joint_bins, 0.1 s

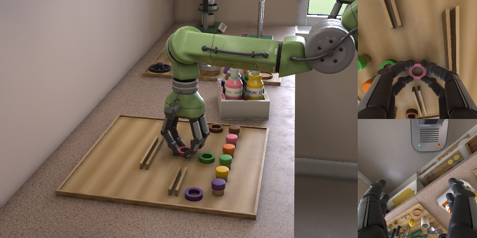R joints -8 -53 87 83 106 164 24, 356 -156 219, 0 0 -100, 0 100 0, 126, tips 18 -74 147, 18 74 147, -18 74 147, -18 -74 147. L joints 34 -15 50 57 143 112 -48, 403 416 23, 0 0 -100, 92 38 0, 11, tips 19 14 146, 18 -13 146, -18 -15 146, -18 15 146. Torso joints 793. Base. Camera -437 1155 591, 70 -60 -40, -65 -76 0

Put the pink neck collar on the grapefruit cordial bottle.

128 128 128 128 128 128 128 255 128 128 128 128 128 128 128 128 128 128 128 128 126 125 133 130 125 135 126 0 128 128 128 128 128 128 128 128 128 128 128 128 128 128 128 128
